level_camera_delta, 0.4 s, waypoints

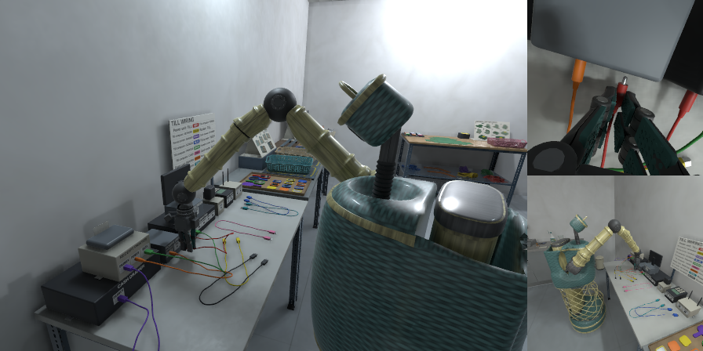R -291 626 970, 0 100 1, 32 -1 95, 10. Base. Camera 1474, 1 31 95, 100 -2 0

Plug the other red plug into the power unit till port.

R492500498500500500490 B500500500
